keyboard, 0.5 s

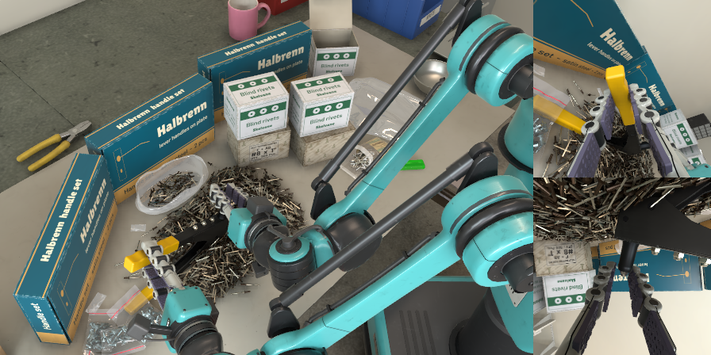R -46 781 663, -43 36 83, -89 -31 -33, 20. L -158 765 506, -50 13 86, 22 -93 28, 21. Camera 870, 3 74 67, 100 -4 0

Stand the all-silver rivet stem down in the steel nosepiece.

R> d29 r30 s11 k8 e5 j2 L> x21
